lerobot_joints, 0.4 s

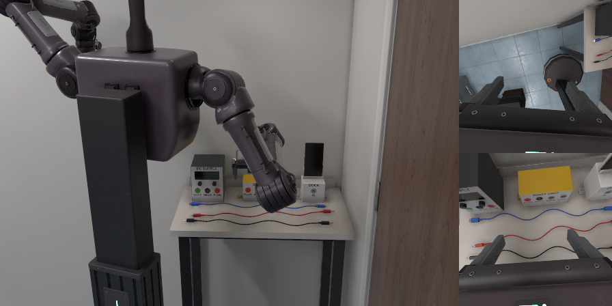R joints -13 32 -5 124 -54 -56 64, 434 -188 170, 52 16 -84, 29 -96 0, 110. L joints 4 138 -4 116 -66 43 122, 374 414 452, 0 0 -100, 0 -100 0, 110. Torso joints 867. Base. Camera -1119 -699 874, 87 34 -35, 35 -94 -1
{"right_j1.pos": -13.0, "right_j2.pos": 32.3, "right_j3.pos": -5.1, "right_j4.pos": 124.1, "right_j5.pos": -53.8, "right_j6.pos": -56.5, "right_j7.pos": 63.6, "right_grip.pos": 100, "left_j1.pos": 4.3, "left_j2.pos": 137.8, "left_j3.pos": -4.3, "left_j4.pos": 115.9, "left_j5.pos": -65.8, "left_j6.pos": 42.5, "left_j7.pos": 121.7, "left_grip.pos": 100, "t1.pos": 866.7, "forward.pos": 0.0, "left.pos": 0.0, "turn_left.pos": 0.0}

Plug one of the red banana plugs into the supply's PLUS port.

{"right_j1.pos": -12.7, "right_j2.pos": 32.7, "right_j3.pos": -5.5, "right_j4.pos": 123.7, "right_j5.pos": -54.1, "right_j6.pos": -54.8, "right_j7.pos": 62.2, "right_grip.pos": 100, "left_j1.pos": 4.2, "left_j2.pos": 137.8, "left_j3.pos": -4.3, "left_j4.pos": 115.9, "left_j5.pos": -65.8, "left_j6.pos": 42.5, "left_j7.pos": 121.7, "left_grip.pos": 100, "t1.pos": 866.7, "forward.pos": 0.1, "left.pos": 0.0, "turn_left.pos": 0.0}
